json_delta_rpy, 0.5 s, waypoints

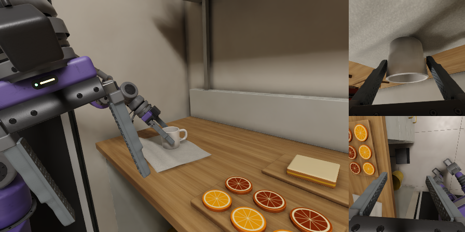R 394 -29 182, 21 15 -97, -77 -58 -26, 80. L 383 488 42, 64 9 -76, -13 99 0, 80. Camera 505 -206 310, -14 96 -25, 99 13 -7

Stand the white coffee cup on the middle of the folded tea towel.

{"right": {"position": {"x": 0.0, "y": 0.0, "z": -0.1}}, "left": {"position": {"x": -39.2, "y": -5.8, "z": 67.9}}}
